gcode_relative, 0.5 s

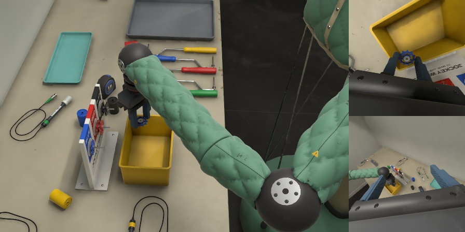R 622 -269 1368, 74 53 -40, 57 -82 -3, 110. L 708 67 922, 0 0 -100, 79 61 1, 40. Camera 782 883 1762, -15 -69 -71, -98 21 0

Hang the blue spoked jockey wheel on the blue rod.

T2 G91 G1 X2.4 Y3.9 Z6.7 A-1.6 B-3.5 C-17.8 S30.4
